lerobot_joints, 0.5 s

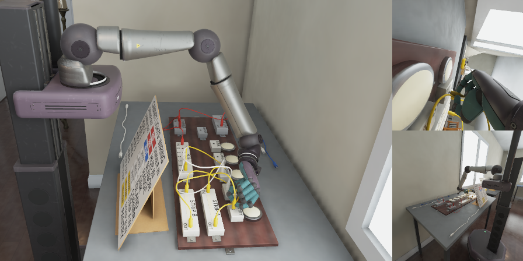R joints -5 90 -12 62 128 -72 -100, 494 -206 856, -73 -46 -51, 50 -86 5, 0, tips 17 35 106, 19 56 109, 6 45 63, -10 43 56, -22 42 51. Torso joints 853. Base. Camera 265 -984 1510, 12 88 -46, 99 -10 6
{"j1.pos": -5.4, "j2.pos": 89.9, "j3.pos": -12.4, "j4.pos": 61.7, "j5.pos": 127.6, "j6.pos": -72.1, "j7.pos": -100.5, "grip.pos": 0, "thumb_x.pos": 16.6, "thumb_y.pos": 35.4, "thumb_z.pos": 106.3, "index_x.pos": 18.5, "index_y.pos": 56.0, "index_z.pos": 108.7, "middle_x.pos": 6.4, "middle_y.pos": 45.0, "middle_z.pos": 62.8, "ring_x.pos": -10.0, "ring_y.pos": 43.0, "ring_z.pos": 56.1, "little_x.pos": -21.8, "little_y.pos": 41.8, "little_z.pos": 51.1, "t1.pos": 852.7, "forward.pos": 0.0, "left.pos": 0.0, "turn_left.pos": 0.0}

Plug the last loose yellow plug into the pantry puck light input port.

{"j1.pos": -5.4, "j2.pos": 91.6, "j3.pos": -12.1, "j4.pos": 60.1, "j5.pos": 127.7, "j6.pos": -72.4, "j7.pos": -100.2, "grip.pos": 0, "thumb_x.pos": 20.9, "thumb_y.pos": 59.3, "thumb_z.pos": 90.2, "index_x.pos": 24.0, "index_y.pos": 34.0, "index_z.pos": 92.1, "middle_x.pos": 6.4, "middle_y.pos": 45.2, "middle_z.pos": 63.4, "ring_x.pos": -10.3, "ring_y.pos": 43.3, "ring_z.pos": 56.4, "little_x.pos": -21.4, "little_y.pos": 41.8, "little_z.pos": 51.1, "t1.pos": 852.3, "forward.pos": 0.0, "left.pos": -0.1, "turn_left.pos": 0.0}
